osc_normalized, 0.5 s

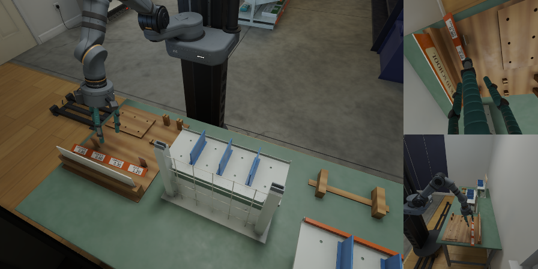R 632 -72 125, 23 -4 -97, -87 -45 -19, 72. Base. Camera 997 522 768, -59 -30 -75, -42 90 -3

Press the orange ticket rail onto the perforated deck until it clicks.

[0.084, -0.032, -0.095, 0.131, 0.076, -0.538, -0.13, 0.000, 0.000, 0.000]
